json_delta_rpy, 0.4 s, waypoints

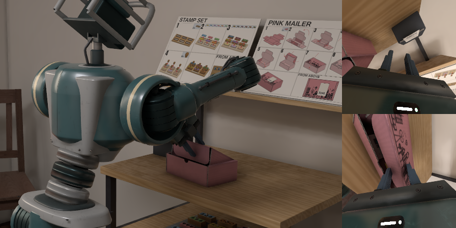R 447 0 113, 65 -5 -76, 76 -8 65, 40. L 470 230 127, 89 2 -46, 29 74 60, 32. Base. Camera -906 -1229 567, 69 70 -18, 71 -70 2

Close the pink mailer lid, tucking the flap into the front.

{"right": {"position": {"x": -1.9, "y": -0.5, "z": -7.9}, "rotation": {"roll": -0.1, "pitch": -2.7, "yaw": -0.5}, "grip": 0.34}, "left": {"position": {"x": -3.4, "y": 33.2, "z": -16.2}, "rotation": {"roll": 21.4, "pitch": -8.7, "yaw": -14.0}}, "base": {"forward": 0.1, "left": 0.0, "turn_left": 0.0}}
